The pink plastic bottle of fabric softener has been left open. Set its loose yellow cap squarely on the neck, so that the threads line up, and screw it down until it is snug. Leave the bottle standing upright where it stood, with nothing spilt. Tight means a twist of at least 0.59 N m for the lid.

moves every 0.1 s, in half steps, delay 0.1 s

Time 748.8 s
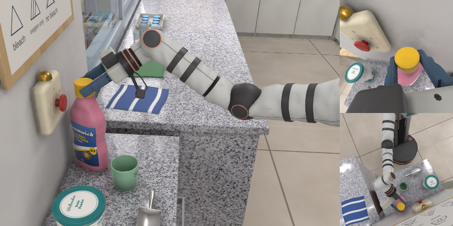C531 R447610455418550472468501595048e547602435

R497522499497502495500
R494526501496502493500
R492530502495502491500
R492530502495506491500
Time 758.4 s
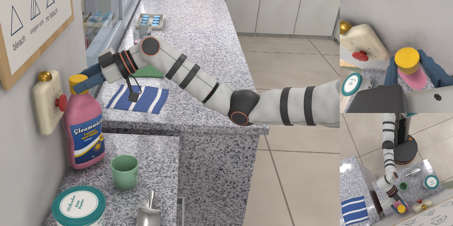C531 R443607456412542479477501597048e548606434

R503498496
R503502496
R503504496501500502500
R503506496500500500500
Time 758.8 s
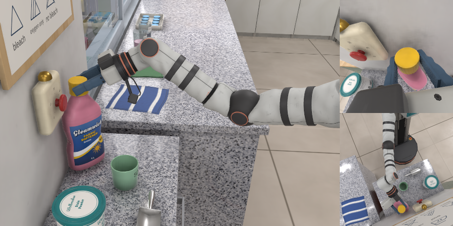C531 R442609456412542479477501597048e548606434

R503506496499500498500
R499514498498500496500
R497518499497502495500
R496522500497504495500
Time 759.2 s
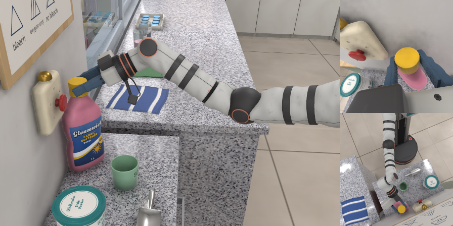C531 R442609456412542480478501598048e546604433

R494524501496510493500
R492524502496514493500
R492526502496514493500
R490524503496518493500
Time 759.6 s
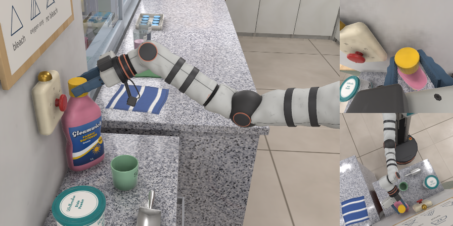C531 R442609456411542485484500599048e546605432

R488524504496520493500
R490524503496516493500
R490524503495512494500
hold
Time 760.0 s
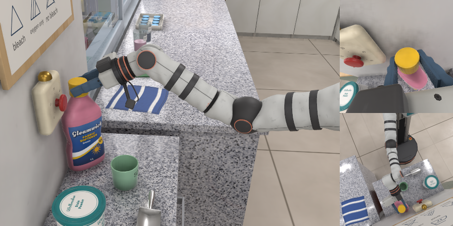C531 R441609456410542494493500600048e546608429

hold
R490524503495508494500
R488524502495514494500
R486524503495518494500
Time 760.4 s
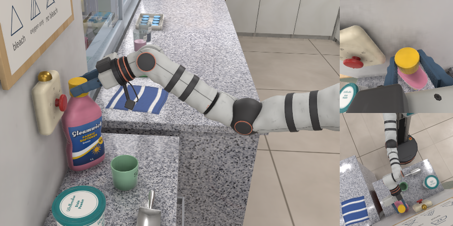C531 R441609457409542496496501600048e546609429

R486524503495516494500
R485524501495514496500
R486524503495512496500
R486524503495508496500
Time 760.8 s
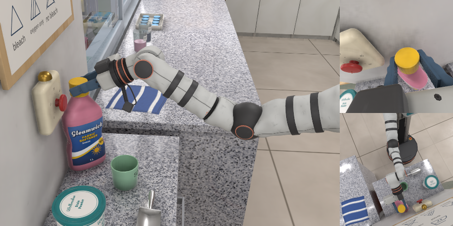C531 R441609457410542505506501600048e546610425

R486524503495506496500
hold
hold
R484524504495510496500
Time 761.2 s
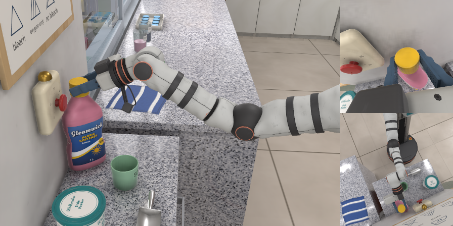C531 R441609457410542506507501600048e546610425

R484522504495516496500
R488516502498516496500
R496508500499514498500
R502500499500512500500
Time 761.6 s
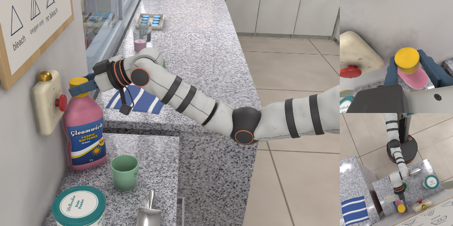C531 R440609457411543514516501599048e545611423

R509492500503512501500
R513488500503520501500
R515484499503528501500
R513484500500536500500
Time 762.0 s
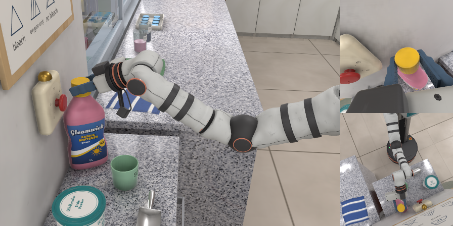C531 R441609458414543529532500595048e545615418

R508484503501544502500
R505488504504550503500
R502490504503548501500
R501492502503536501500
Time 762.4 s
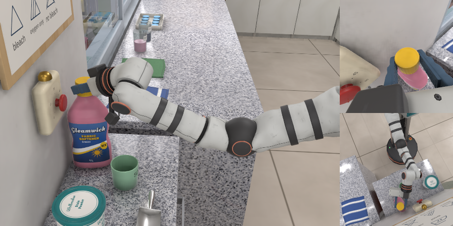C531 R442609460428543554560501580048e542611411

R503492501503524501500
R506494499503512501500
R508494498
R507494496
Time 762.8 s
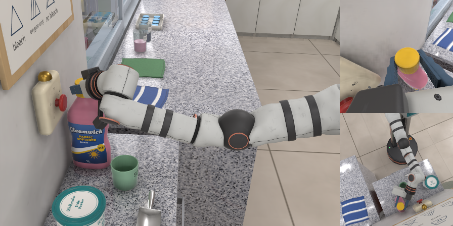C531 R442609460437542565572501570048e539604408

hold
hold
R505498497500500500524
hold
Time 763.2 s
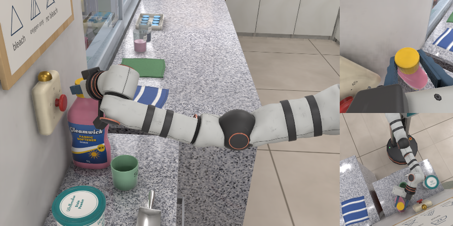C531 R442609460437542565572501570048e539604408

hold
hold
hold
hold
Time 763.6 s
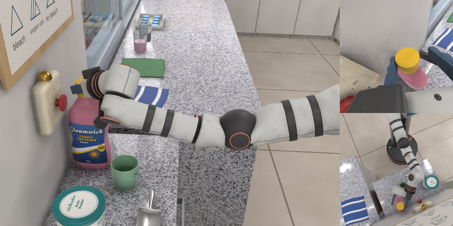C531 R442609460436542565572501570072e539604408

R505498493
R508492485
R521476471500498500500
R542458456500490500500
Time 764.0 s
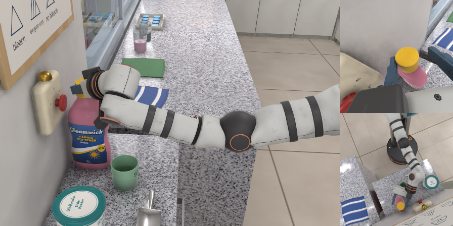C531 R443608458437542565572501570072e539605408

R566446450499480498500
R584442454497472495500
R583450468496472493500
R565464482496476493500
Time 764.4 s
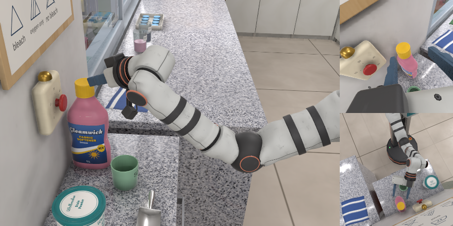C531 R458596448428544553559501581072e544616404

R540478490498484496500
R517492493
R504498495
hold
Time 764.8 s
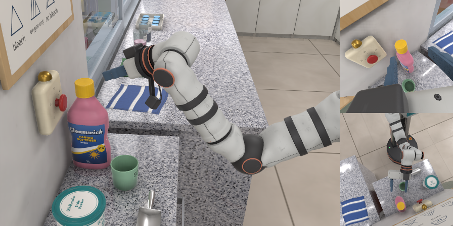C531 R465593447424547545551501586072e546619406

hold
hold
hold
R500500500
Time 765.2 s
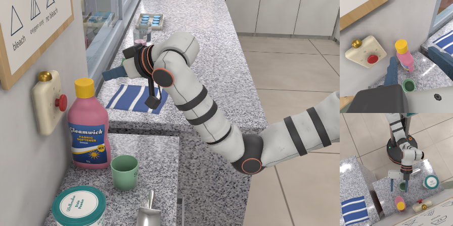C531 R465593447424547545551501586072e546619406

hold
R502500499
hold
hold
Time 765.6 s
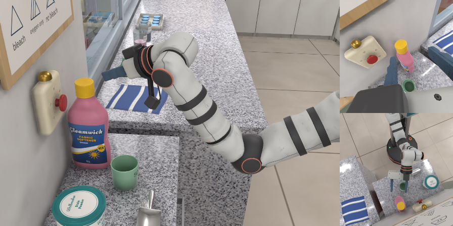C531 R465593447424547545551500586072e546619406

hold
hold
hold
hold
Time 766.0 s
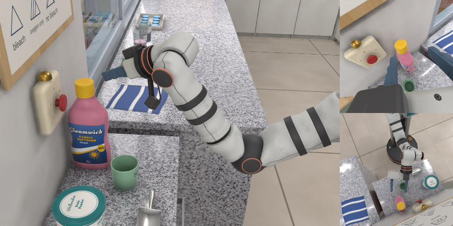C531 R465593447424547545551500586072e546619406

hold
hold
hold
hold
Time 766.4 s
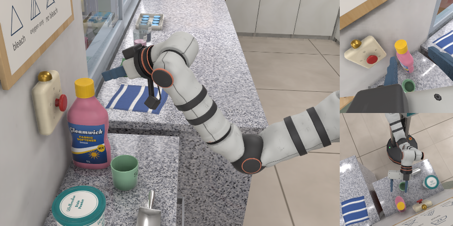C531 R465593447424547545551500586072e546619406

done
